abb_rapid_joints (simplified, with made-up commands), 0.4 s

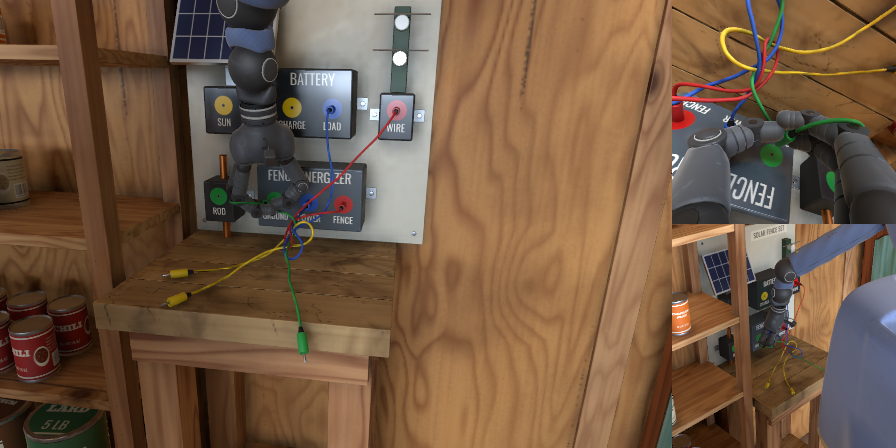R joints 107 13 -124 100 -51 -3 42, 816 54 863, 26 10 -96, -68 73 -11, 0, tips 0 -10 155, 15 1 156, -15 14 161. Torso joints 674. Camera 160 -465 1093, 83 48 -29, 50 -86 2
MoveAbsJ [107.2,13.1,-123.8,99.5,-51.1,-3.0,41.5], v10, fine, tool0;
g_MoveTo 0.0;
Set_thumb [0.0,-9.8,154.7];
Set_index [15.2,0.5,155.6];
Set_middle [-15.2,14.5,161.0];
Set_torso [674.4];

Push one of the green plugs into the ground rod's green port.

MoveAbsJ [107.1,14.1,-125.3,102.5,-46.9,-11.6,36.4], v30, fine, tool0;
g_MoveTo 0.1;
Set_thumb [0.0,2.7,147.6];
Set_index [15.2,-5.9,151.6];
Set_middle [-15.2,-4.6,150.6];
